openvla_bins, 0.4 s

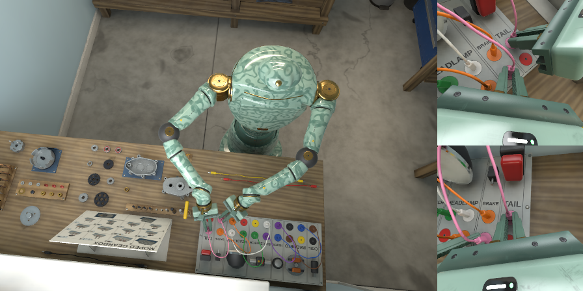R -48 385 1378, 11 89 43, -99 15 -6, 11. L 20 343 1393, -59 61 53, -57 -78 27, 11. Base. Camera 1477, 1 -34 -94

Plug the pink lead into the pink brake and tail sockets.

128 128 128 128 128 128 60 127 128 128 128 128 128 60 128 128 128
